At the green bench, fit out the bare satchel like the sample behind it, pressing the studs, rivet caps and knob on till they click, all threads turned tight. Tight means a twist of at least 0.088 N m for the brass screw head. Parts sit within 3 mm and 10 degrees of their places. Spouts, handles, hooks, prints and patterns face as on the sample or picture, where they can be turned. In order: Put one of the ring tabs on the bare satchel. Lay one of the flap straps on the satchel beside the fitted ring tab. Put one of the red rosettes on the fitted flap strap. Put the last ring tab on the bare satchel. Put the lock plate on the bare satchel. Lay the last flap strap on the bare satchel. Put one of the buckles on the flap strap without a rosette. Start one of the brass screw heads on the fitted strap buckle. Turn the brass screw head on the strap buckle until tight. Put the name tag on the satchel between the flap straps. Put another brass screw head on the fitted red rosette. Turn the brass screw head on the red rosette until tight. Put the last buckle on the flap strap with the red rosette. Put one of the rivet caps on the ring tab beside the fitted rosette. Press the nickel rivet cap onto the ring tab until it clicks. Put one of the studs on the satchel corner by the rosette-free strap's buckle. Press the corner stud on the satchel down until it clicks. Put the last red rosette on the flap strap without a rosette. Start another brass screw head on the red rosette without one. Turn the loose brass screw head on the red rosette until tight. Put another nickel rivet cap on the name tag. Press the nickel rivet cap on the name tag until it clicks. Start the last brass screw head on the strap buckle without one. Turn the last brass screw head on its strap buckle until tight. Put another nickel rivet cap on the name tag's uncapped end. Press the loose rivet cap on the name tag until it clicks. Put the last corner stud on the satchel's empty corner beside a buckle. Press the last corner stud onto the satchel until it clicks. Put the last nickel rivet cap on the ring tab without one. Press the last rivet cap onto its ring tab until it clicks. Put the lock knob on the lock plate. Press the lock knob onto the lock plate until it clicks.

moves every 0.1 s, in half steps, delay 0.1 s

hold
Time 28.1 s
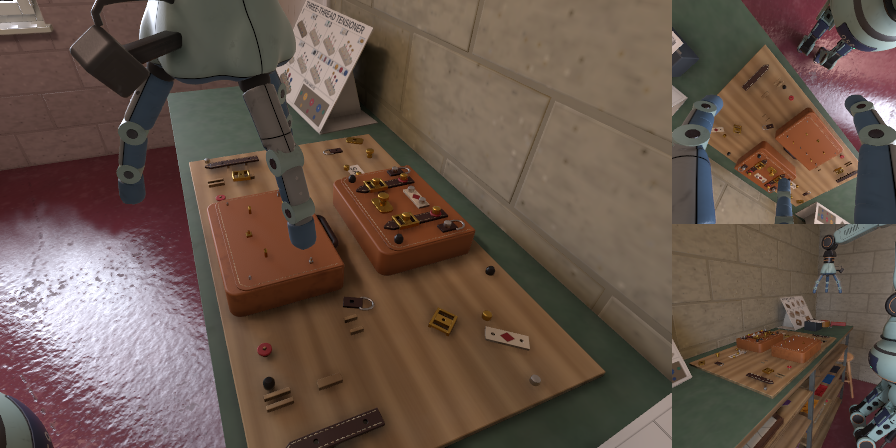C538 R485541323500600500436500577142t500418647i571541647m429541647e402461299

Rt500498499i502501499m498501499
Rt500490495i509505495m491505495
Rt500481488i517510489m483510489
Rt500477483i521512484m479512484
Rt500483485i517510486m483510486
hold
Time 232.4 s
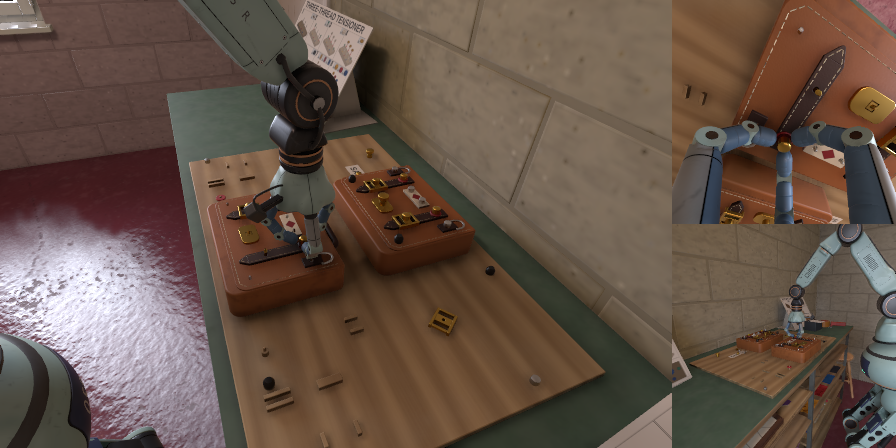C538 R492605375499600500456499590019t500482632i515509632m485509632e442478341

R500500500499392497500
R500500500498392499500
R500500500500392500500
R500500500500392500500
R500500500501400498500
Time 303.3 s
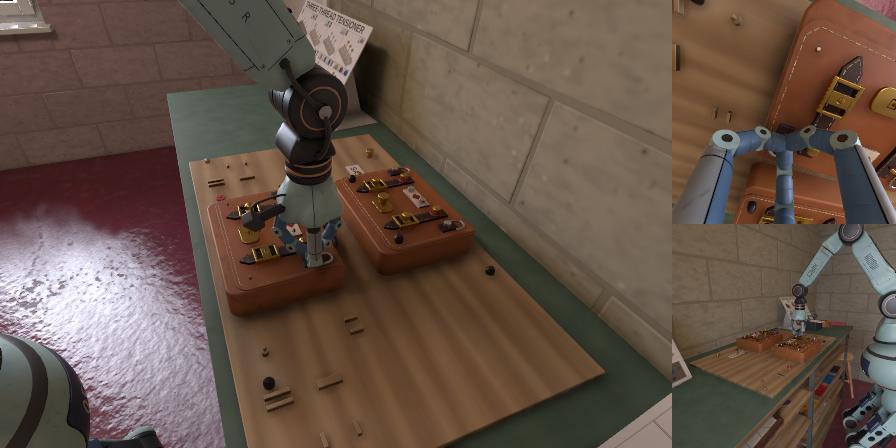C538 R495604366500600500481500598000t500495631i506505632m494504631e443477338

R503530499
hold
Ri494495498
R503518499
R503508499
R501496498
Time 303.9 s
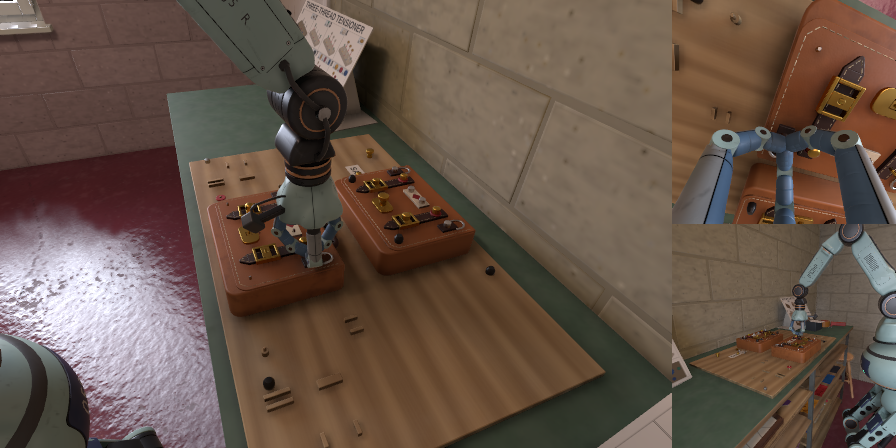C538 R495604366500600500481500598000t500495631i507505632m494504631e443477338

R501490498
R500490500i494495496
Ri493495495m506496495
Rt500505497m507495495
Rt500506496i492494494m508495494
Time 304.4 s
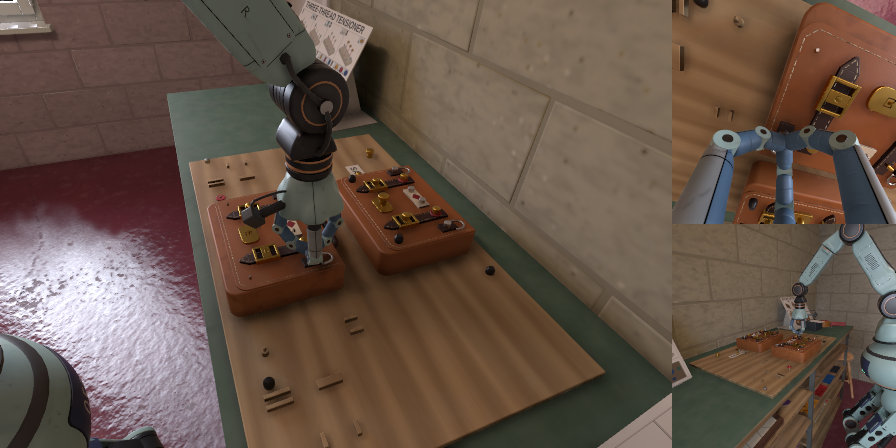C538 R495603366500600500481500598000t500494633i506505633m493504633e442476337

R503498499
R509486501t500501498i496497496m504497496
R518476503501498498500t500492499i505502498m496502498
R543480505501498496500t500486501i510505499m490505499
R569492506501498496500i510505500m490506500
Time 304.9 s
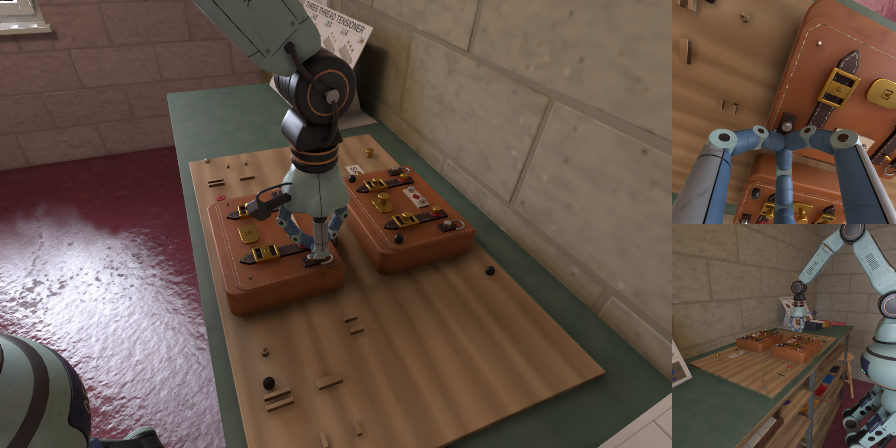C538 R500599367501600500481500598008t500487632i510506632m490506631e442476337

R592502510501496496500t500493500
R606508512501496496500
R609512512502496494500
R609512512502494494500
R609510512502494494500
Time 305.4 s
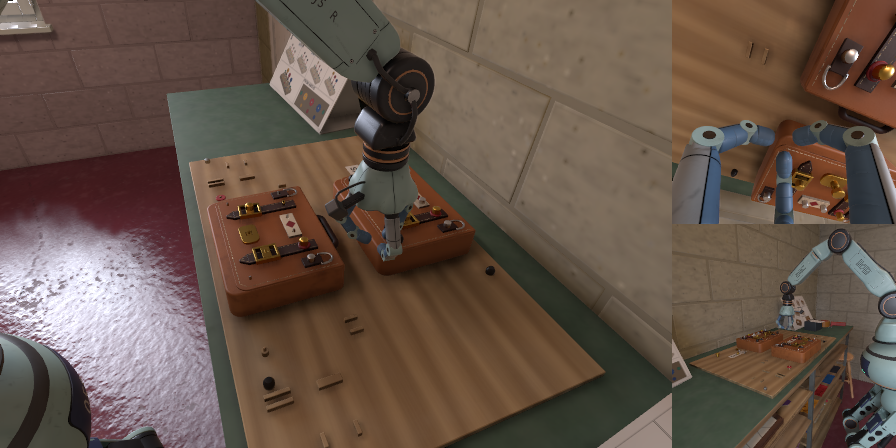C538 R527601370504600501476500597023t500480632i517509633m483510632e458489340

R609512512502496494500
R609512512503496492500
R609512512503496492500
R610510513502496494500
R609512512502496494500
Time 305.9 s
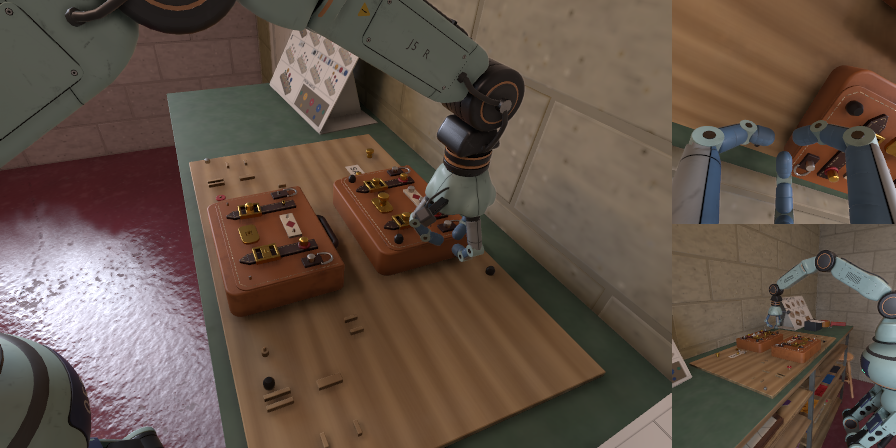C538 R554603373508600503473499596023t500480632i517509633m483510632e471505342

R595518510502498494500
R574524510
R543526505
R519526504
R508516503
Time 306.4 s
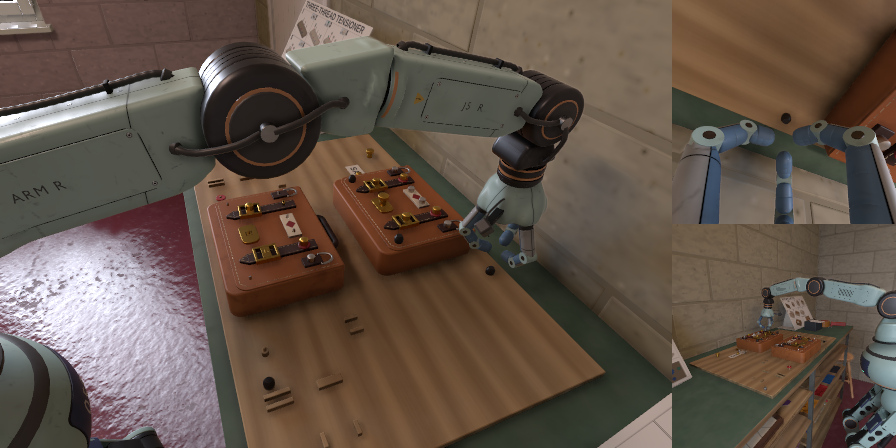C538 R573609375510599504472499596023t500480632i517509633m483510632e484535343

R502506501501498498500
hold
hold
R499514502
R499528502
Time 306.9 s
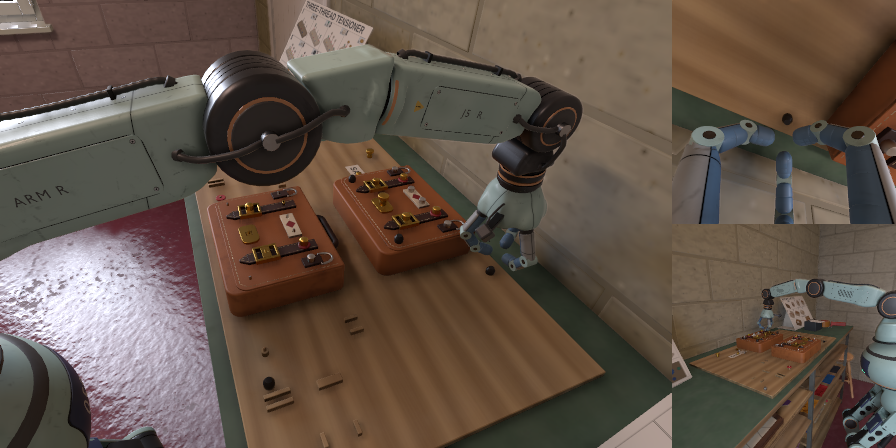C538 R573611375511599504471499596023t500480632i517509633m483510632e485537343

R499534502
R499532502
R499532502
R500530500
R500524500
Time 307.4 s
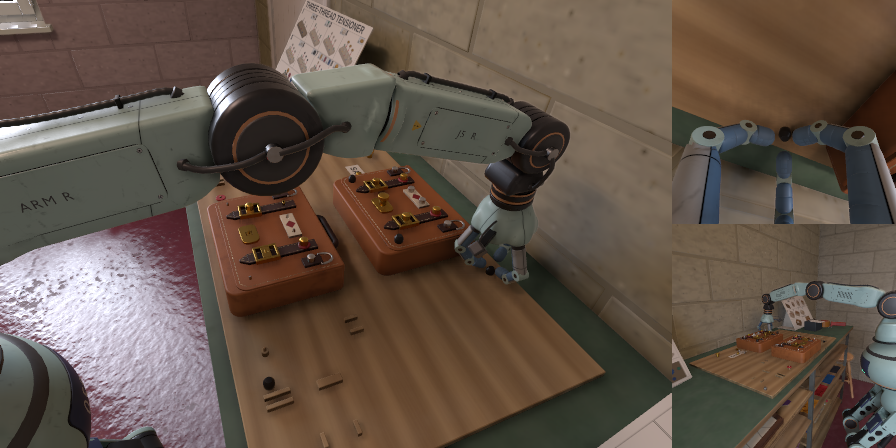C538 R573619375511599504471499596023t500480632i517509633m483510632e485540343

R500514500
R500506500
hold
R500502500499500502500
hold
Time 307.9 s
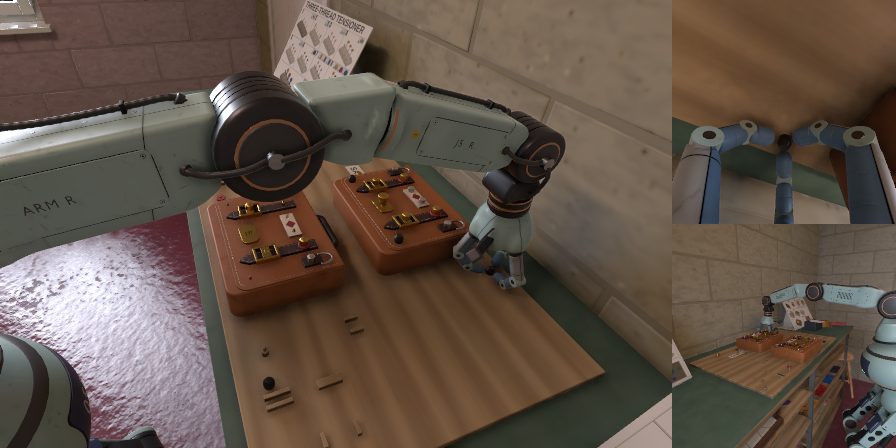C538 R573622375511599504471499596023t500480632i516509632m483510632e485543343

Ri501501501
hold
R497500501t500503499i497499499m503498499
R494500498498500503500t500505497i494496496m507496496
R486500495497500508500t500508496i490494494m510494494
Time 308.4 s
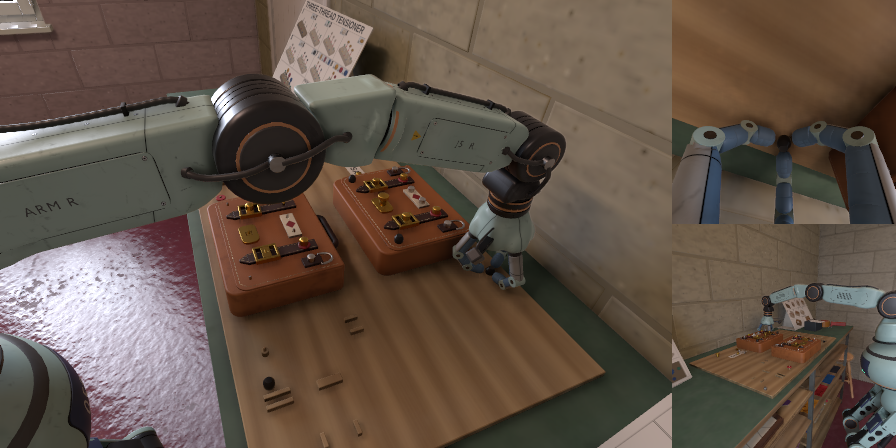C538 R572622375510599504471499596020t500482632i515509632m484509632e485543343

R478500492498500511500t500507497m509495495
R477498491496500512500t500504499i496498498m504498498
R477502491495500511500t500501501i499499501m502499500
R480504494497500508500t500500501i500500501m500499500
R485502494498500506500i501500501m499499500
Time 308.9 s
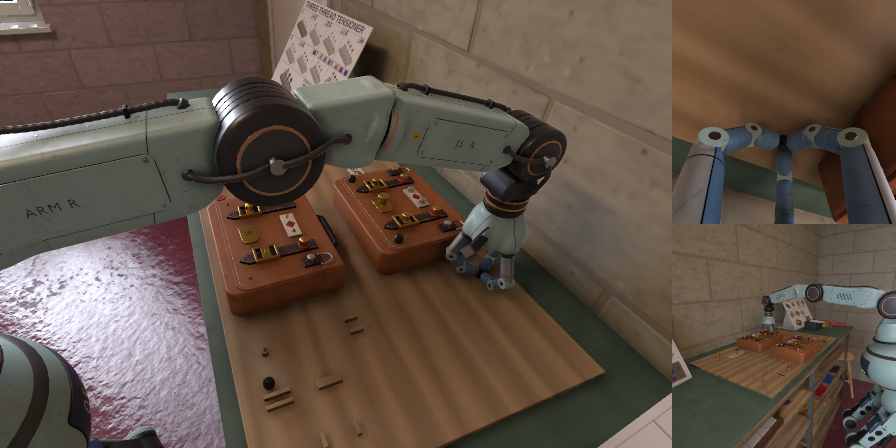C538 R566622373501600500471500596011t500485631i510506630m488507630e485542343

R491502496t500499500i502501501m499500500
Rm499501501
Rt500498501i502501502m498501502
Rt500500501m500500501
Rm500500501
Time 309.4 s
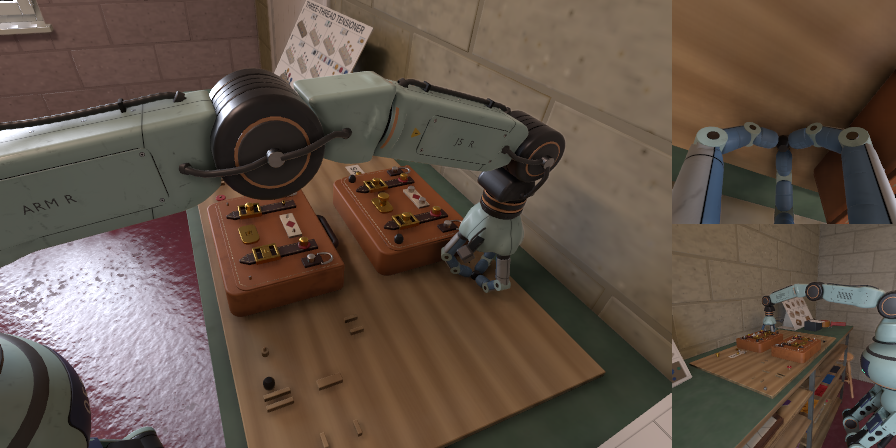C538 R565622373499600500471500596015t500484632i513507632m487508631e485541343

R501500498t500500501m499500501
R501502498t500498501i503501501m498501501
Rt500497501i504502501m497502501
Rt500497500
Rt500497500
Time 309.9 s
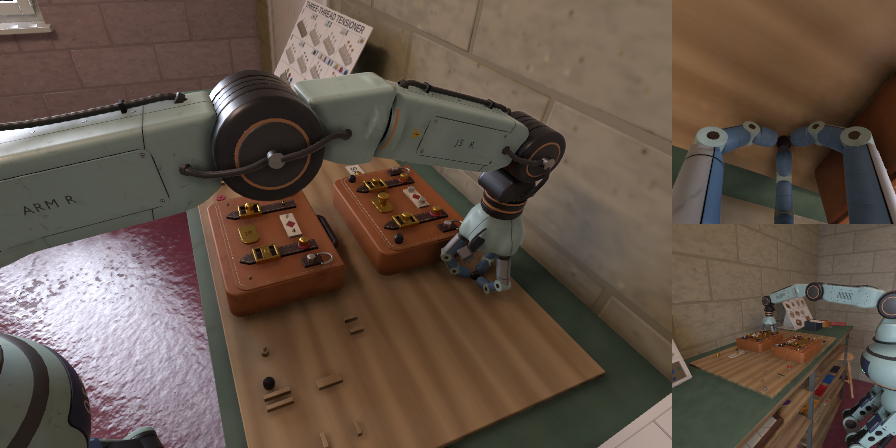C538 R565622372499600500471500596020t500482632i516509633m485509632e485542343

Ri501501500m498501500
hold
R500502500t500505500i496498500m504498500
R500504500m504498500
hold
Rt500504500i496498500m504498500
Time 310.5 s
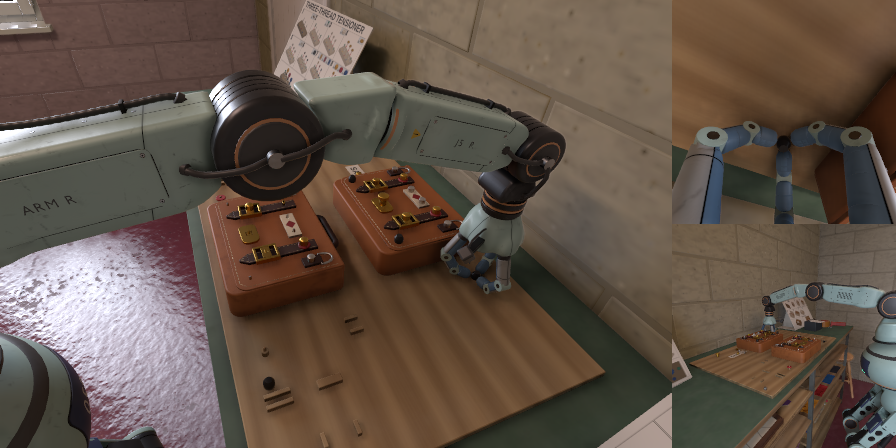C538 R565622372499600500471500596016t500484632i514508632m486508632e485542343

R500506500i496498500m504498500
Rt500499500i499500500m501499500
Rt500502498i495497497m504497497
R501506498t500505496i492495494m508495494
Rt500507495i490494492m510494492
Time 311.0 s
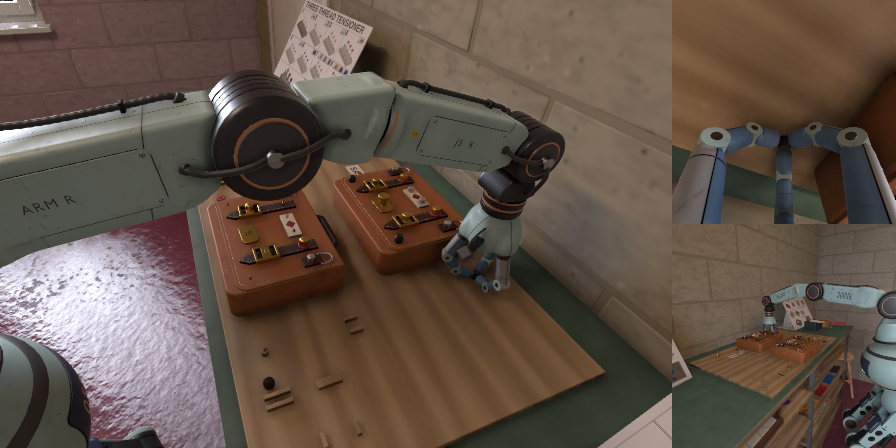C538 R565622373499600500471500596012t500486632i512507632m488507632e485542343

Ri491495494m509495494
hold
Rt500506497
hold
R500498500
R500490500
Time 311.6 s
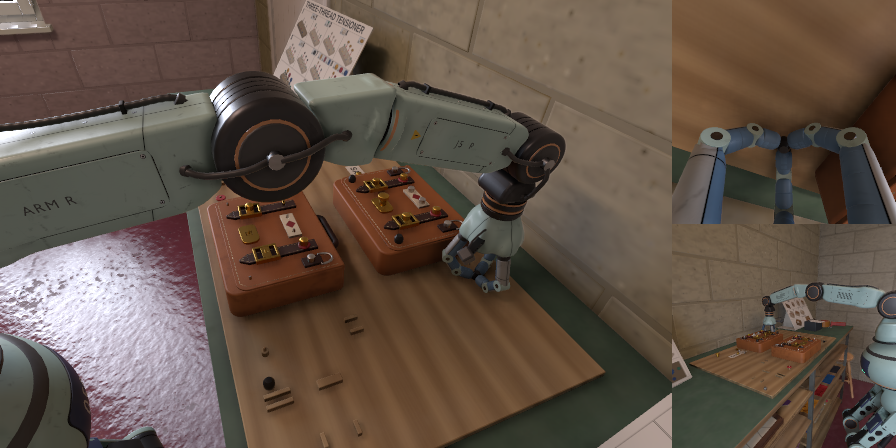C538 R565622372499600500471500596010t500487631i511506631m489506631e485542343

R500478500
R500458500
R496438502
R488420504500502500500
R470418508500506500500
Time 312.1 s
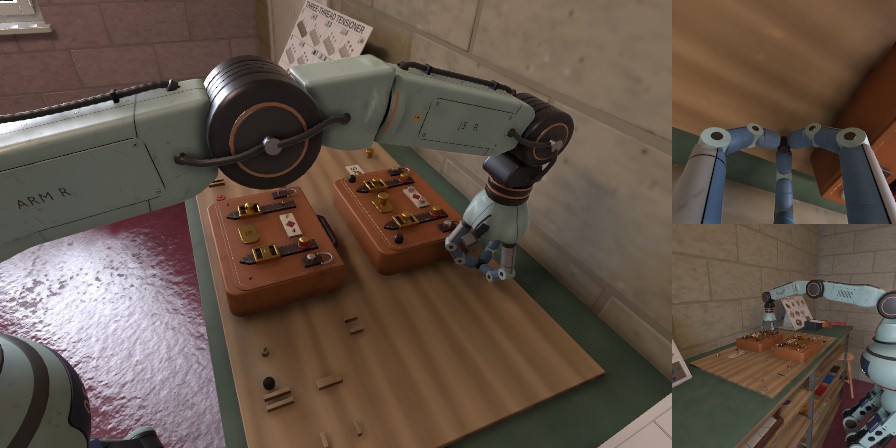C538 R565612373499600500471500596010t500487631i511506631m489506631e484533343

R440436517500508500500
R416460522500510500500
R404476526499510502500
R400490528499512502500
R400496528499512502500
